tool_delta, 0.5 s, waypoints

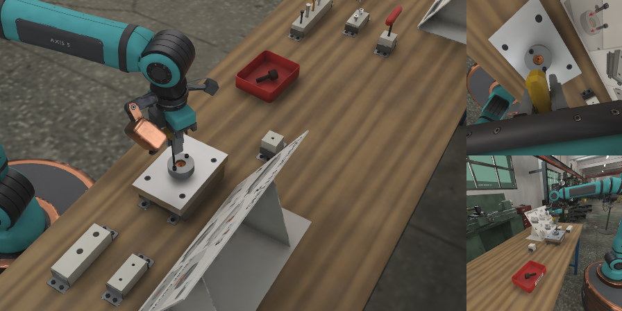R -107 882 851, 0 100 0, 58 0 -81, 17. Camera 1041, 1 73 68, 100 -2 0

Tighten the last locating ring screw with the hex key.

R498496500499501361484
